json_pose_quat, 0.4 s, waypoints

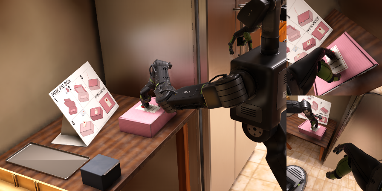R 344 -328 316, -12 26 -96, 99 15 -8, 76, tips 15 1 124, 24 92 126, 7 92 125, -10 40 66, -22 39 59. L 622 13 96, -19 -4 -98, -96 -20 20, 61, tips 15 -12 124, 24 -88 125, 7 -88 125, -9 -40 66, -21 -39 60. Base. Camera -687 1311 992, 66 -62 -41, -71 -70 -9
{"right": {"position": [0.344, -0.328, 0.316], "rotation": [0.131, -0.649, -0.747, -0.059], "gripper": 0.076, "thumb": [0.015, 0.001, 0.124], "index": [0.024, 0.092, 0.126], "middle": [0.007, 0.092, 0.125], "ring": [-0.010, 0.040, 0.066], "little": [-0.022, 0.039, 0.059]}, "left": {"position": [0.622, 0.013, 0.096], "rotation": [0.077, 0.774, -0.626, -0.061], "gripper": 0.061, "thumb": [0.015, -0.012, 0.124], "index": [0.024, -0.088, 0.125], "middle": [0.007, -0.088, 0.125], "ring": [-0.009, -0.040, 0.066], "little": [-0.021, -0.039, 0.060]}, "base": [0.000, 0.000, 0.000]}

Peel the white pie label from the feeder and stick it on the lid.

{"right": {"position": [0.347, -0.329, 0.315], "gripper": 0.075, "middle": [0.007, 0.092, 0.126]}, "left": {"position": [0.637, 0.017, 0.101], "rotation": [0.049, 0.777, -0.626, -0.041], "gripper": 0.027, "thumb": [0.015, -0.029, 0.125], "index": [0.024, -0.066, 0.126], "middle": [0.007, -0.067, 0.126], "ring": [-0.010, -0.039, 0.065]}}
